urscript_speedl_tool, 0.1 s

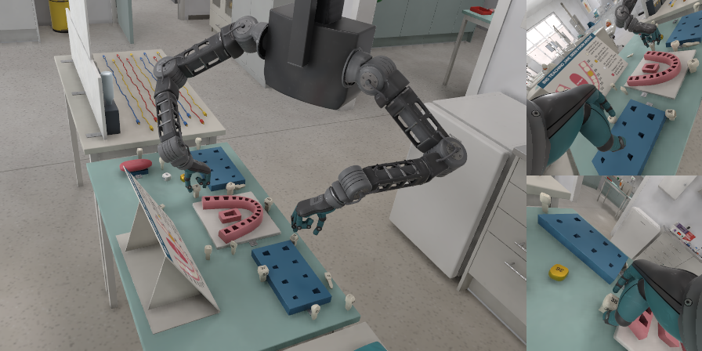R -145 1037 1457, 1 100 0, 83 -1 56, 26, tips 15 19 124, 15 75 125, 6 43 75, -10 40 66. L 211 912 1107, -1 100 -1, 100 1 -8, 28, tips 15 -17 124, 15 -77 125, 6 -44 74, -10 -40 66. Base. Camera 1082, 5 55 83, 100 -9 0

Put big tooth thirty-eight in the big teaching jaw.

speedl(in_tool([0.000, -0.001, 0.006, 0.00, 0.00, 0.00]), a=5) # right
rq_move(187) # right
set_thumb([0.000, 0.000, 0.000]) # right
set_index([0.000, 0.000, 0.000]) # right
set_middle([0.000, 0.000, 0.000]) # right
set_ring([0.000, 0.000, 0.000]) # right
speedl(in_tool([0.000, 0.000, 0.000, 0.00, 0.00, 0.00]), a=5) # left
rq_move(180) # left
set_thumb([0.000, 0.000, 0.000]) # left
set_index([0.000, 0.000, 0.000]) # left
set_middle([0.000, 0.000, 0.000]) # left
set_ring([0.000, 0.000, 0.000]) # left
set_base([0.000, 0.000, 0.00])
